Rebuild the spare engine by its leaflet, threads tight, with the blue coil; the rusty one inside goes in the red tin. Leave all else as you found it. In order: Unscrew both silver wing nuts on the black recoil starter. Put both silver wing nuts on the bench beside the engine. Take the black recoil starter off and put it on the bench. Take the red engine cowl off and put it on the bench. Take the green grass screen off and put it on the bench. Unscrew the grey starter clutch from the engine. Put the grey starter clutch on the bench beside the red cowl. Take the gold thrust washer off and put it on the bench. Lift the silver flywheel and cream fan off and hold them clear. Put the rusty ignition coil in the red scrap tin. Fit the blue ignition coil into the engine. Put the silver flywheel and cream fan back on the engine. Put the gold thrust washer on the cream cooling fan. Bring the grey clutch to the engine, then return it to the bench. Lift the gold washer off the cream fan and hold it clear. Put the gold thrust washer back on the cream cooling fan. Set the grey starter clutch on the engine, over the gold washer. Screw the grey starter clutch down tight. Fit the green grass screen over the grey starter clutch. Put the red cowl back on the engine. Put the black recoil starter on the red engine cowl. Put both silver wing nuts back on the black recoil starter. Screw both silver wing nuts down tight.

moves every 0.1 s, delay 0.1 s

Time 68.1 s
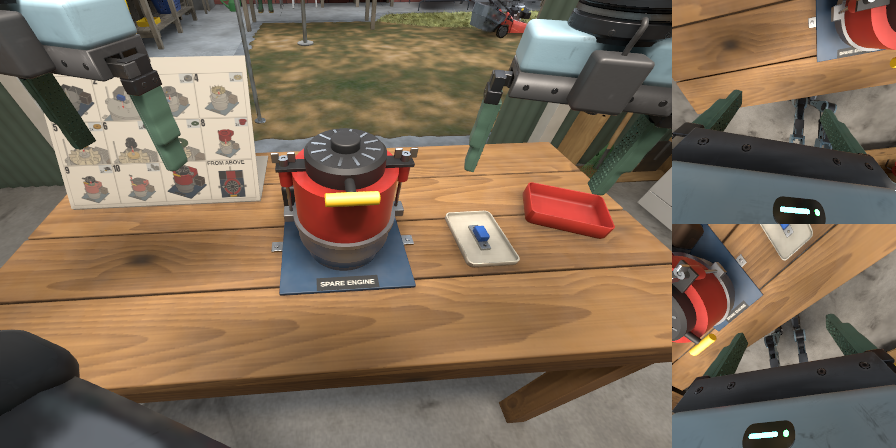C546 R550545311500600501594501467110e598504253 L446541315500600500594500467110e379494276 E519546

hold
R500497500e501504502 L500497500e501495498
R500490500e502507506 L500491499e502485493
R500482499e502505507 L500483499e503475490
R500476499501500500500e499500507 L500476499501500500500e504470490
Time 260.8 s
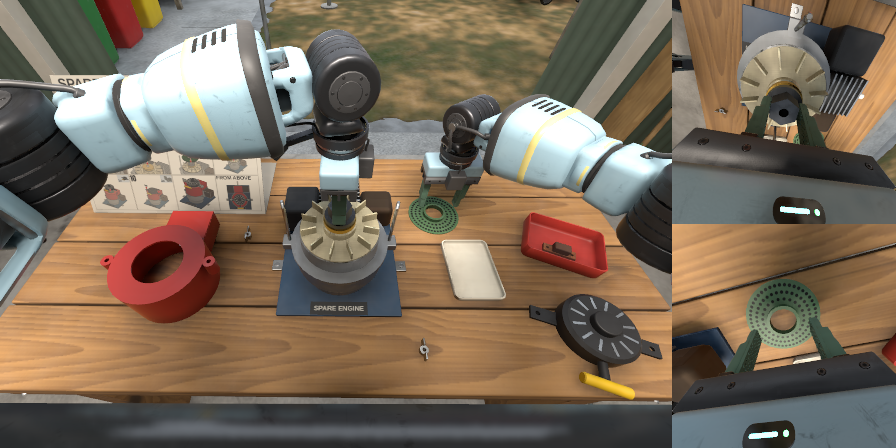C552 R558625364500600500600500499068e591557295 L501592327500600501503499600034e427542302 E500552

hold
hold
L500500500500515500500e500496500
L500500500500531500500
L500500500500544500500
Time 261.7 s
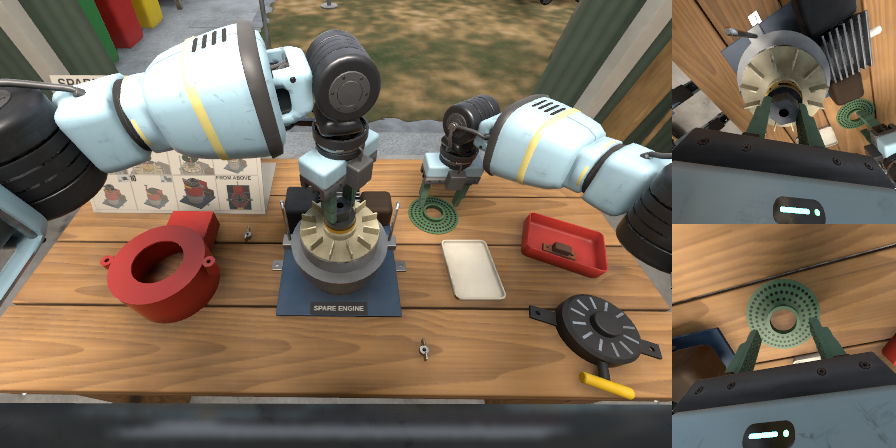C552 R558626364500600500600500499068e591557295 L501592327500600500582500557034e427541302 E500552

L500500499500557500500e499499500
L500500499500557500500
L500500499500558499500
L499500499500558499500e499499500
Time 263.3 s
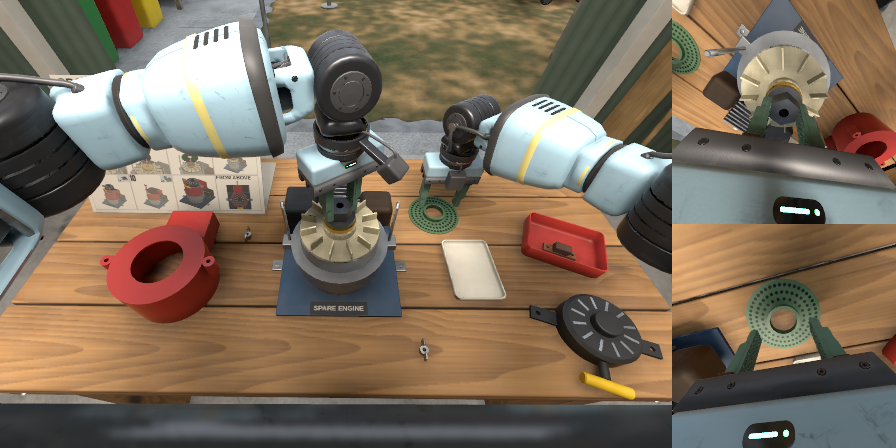C552 R558625364500600500600500499068e591557295 L501592327500600500409500459034e428541302 E500552

L499500501500555499500
L499500501500547499500
L499500501500536499500
L500500501500521499500
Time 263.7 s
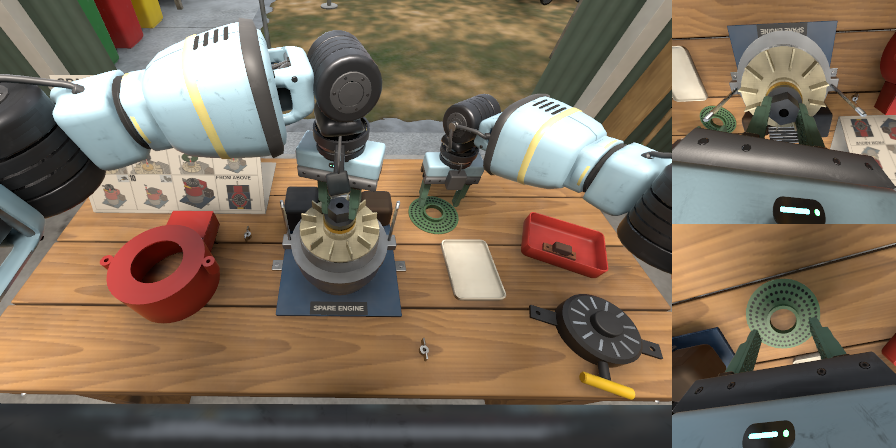C552 R558625364500600500600500499068e591557295 L501592327499600500409499542034e427541302 E500552

L500500501500507499513
hold
hold
L500500500500500500500
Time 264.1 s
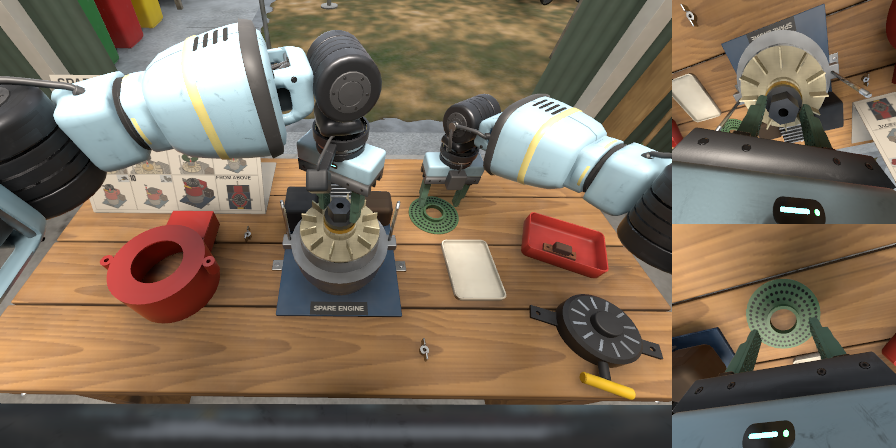C552 R558625364500600500600500499068e591557295 L501592327500600500415500553047e427541302 E500552

L500500499500498500500
L500500500500486500500
L500500500500471500500e500497500
L500500500500458500500
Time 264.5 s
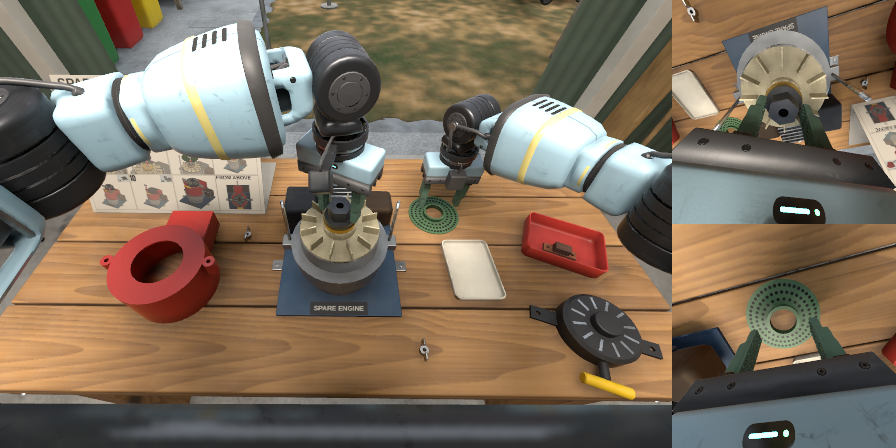C552 R558625364500600500600500499068e591557295 L501592327500600500408500540047e427541302 E500552

L500500500500450500500
L500501500499447500500
L500500500499446500500e501498500
L500500500500446500500
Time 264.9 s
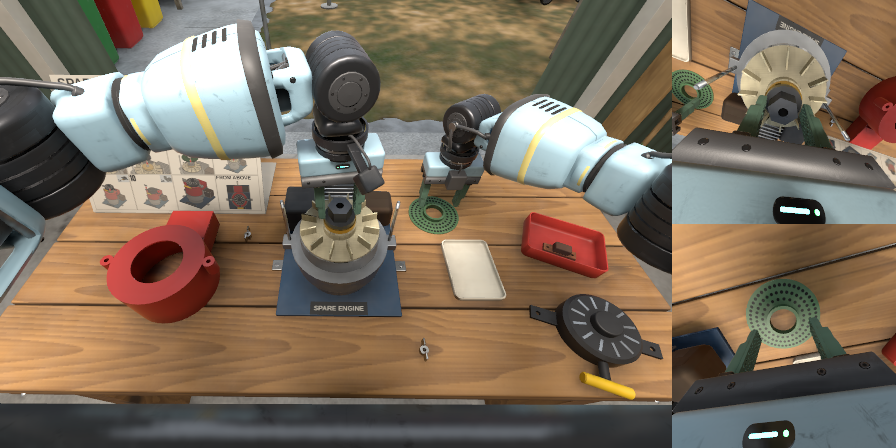C552 R558625364500600500600500498068e591557295 L501592327500600500403500477047e427542302 E500552

L500499500500445500500
L500500499499445500500
L500500500500446501500e501498500
L500501500500446501500
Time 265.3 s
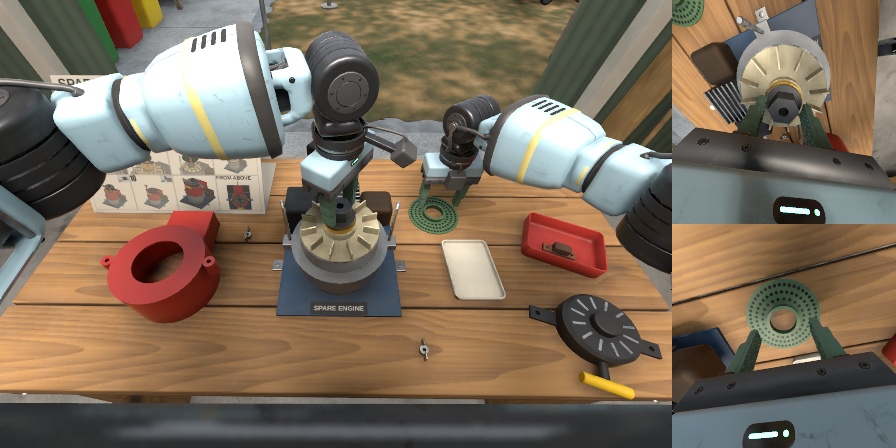C552 R558626364500600500600500499068e591557296 L501592327500600500450500413047e427542302 E500552

L501500500500445500500
L500500500499445500500e499500500
L500500500500446500500
L500500500500446500500
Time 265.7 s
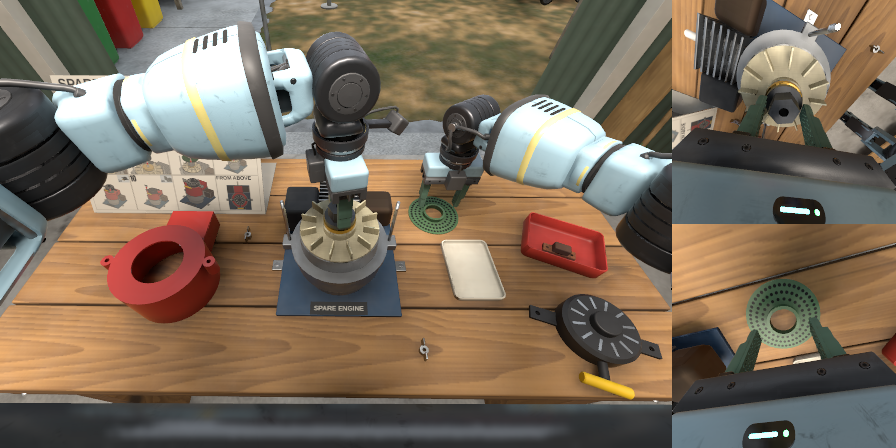C552 R558625364500600500600500499068e591557295 L501592327500600500539500408047e427541302 E500552

L500499500500445500500e500499500
L500500500500445500500
L500500500500446500500
L500500500499446500500e500500500
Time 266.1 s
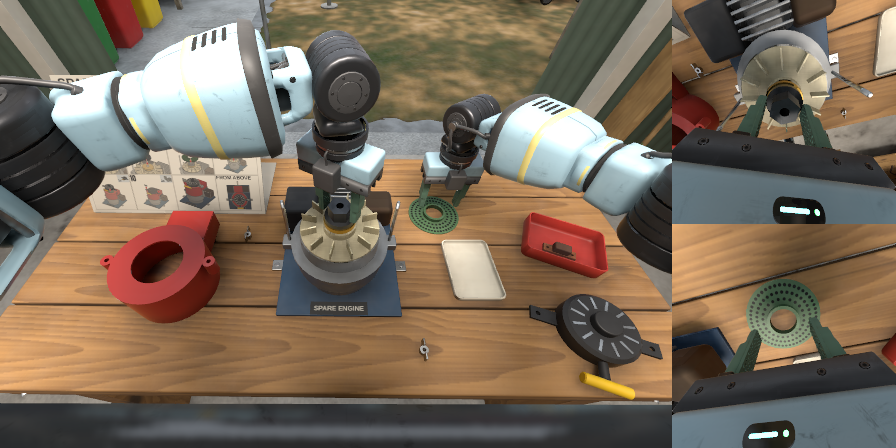C552 R558625364500600500600500498068e591557295 L501592327500600500594500465047e427542302 E500552

L500500501499447500500
L500500500500454500500
L500500500500464500475
L500500500500479500500
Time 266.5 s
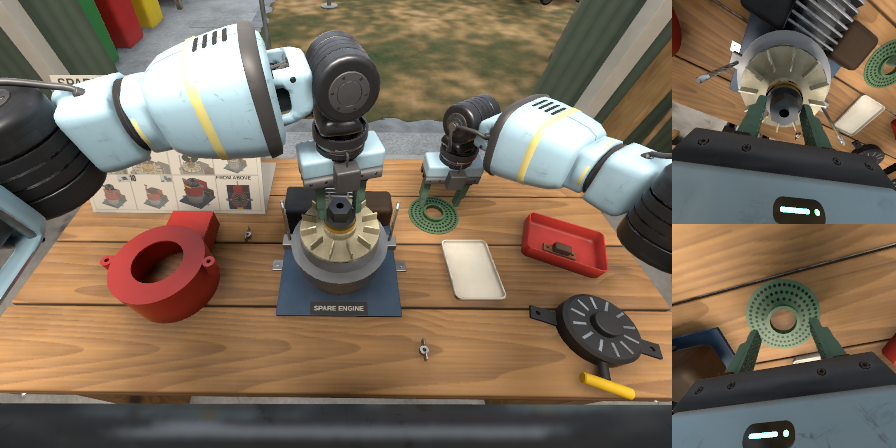C552 R558625364500600500600500499068e591557295 L501592327500600500595500530047e427542302 E500552

hold
hold
hold
hold
L500500499500515500500e500497500
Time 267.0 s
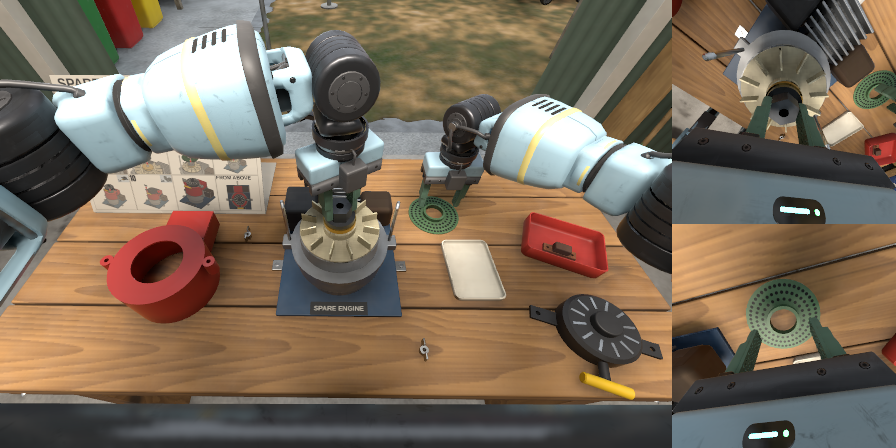C552 R558625364500600500600500499068e591557295 L501592327500600500588500547034e427542302 E500552

L500500499500531500500
L500500499500544500500
L500500499500553500500e500499500
L500500499500557500500
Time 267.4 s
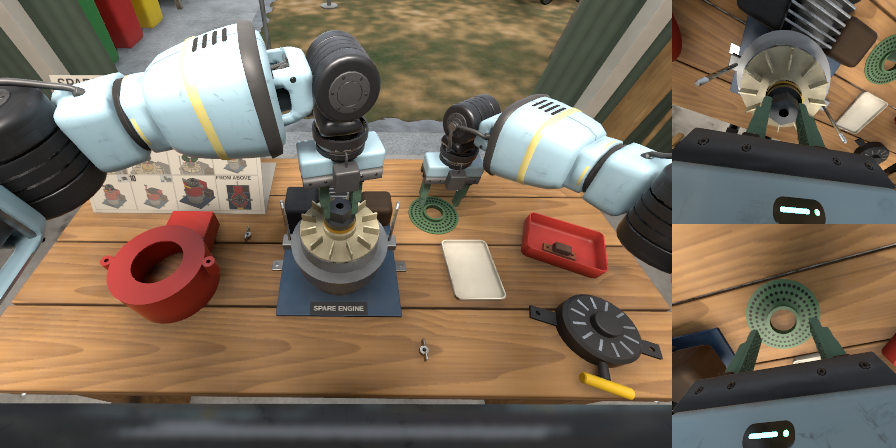C552 R558625364500600500600500498068e591557295 L501592327500600500600500500034e427541302 E500552

L499500499500558499500
L499500499500558499500e499499500
L499500499500558499500
L499500499500558499500
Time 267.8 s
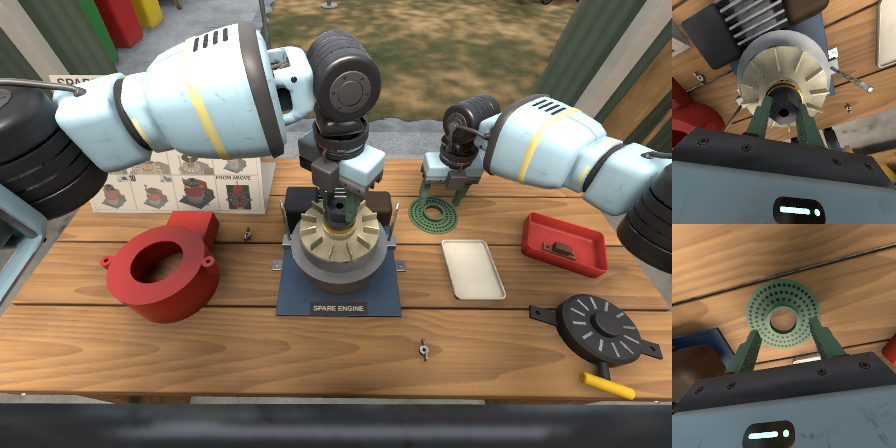C552 R558625364500600500600500499068e591557295 L501592327500600500565500424034e428541302 E500552

L499500500500558499500e499499500
L499500500500558499500
L499500500500558499500
L499500500500558499500e498499500
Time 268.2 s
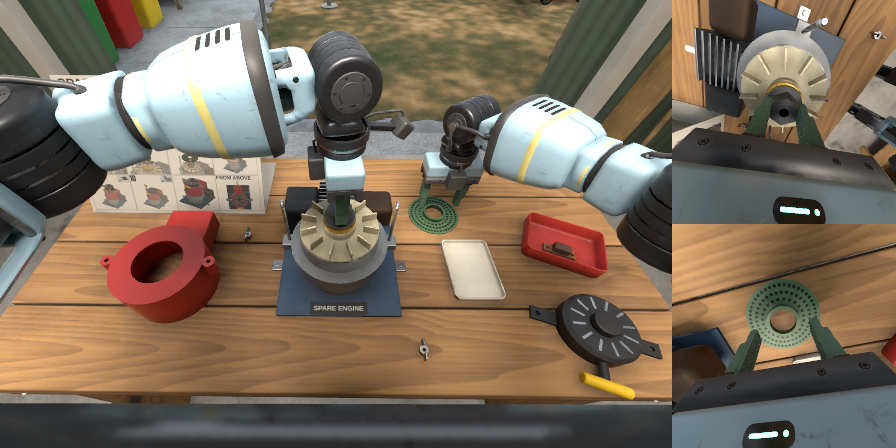C552 R558625364500600500600500498068e591557296 L501592327499600500486500401034e428542302 E500552

L499500500500558499500
L499500500500557499500
L499500500500556499500e499500500
L499500501500548499500
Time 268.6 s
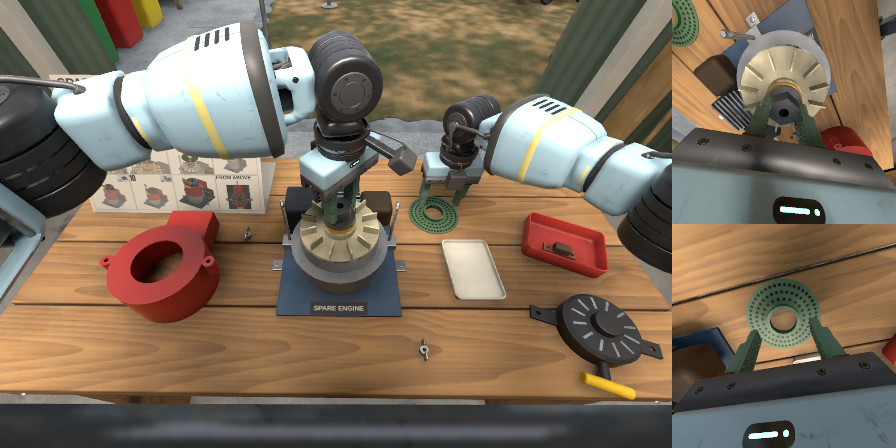C552 R558625364500600500600500499068e591557295 L501592327499600500416499446034e428541302 E500552

L499500501500538499500
L499500501500522499500
hold
hold
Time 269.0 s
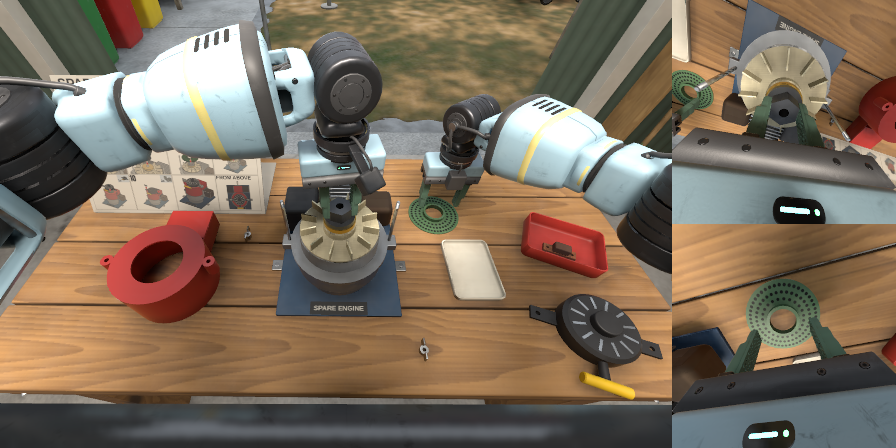C552 R558625364500600500600500498068e591557295 L501592327499600500401499489034e427541302 E500552

hold
L499500501499504499500
L499500501499509499500
L499500501500513500500
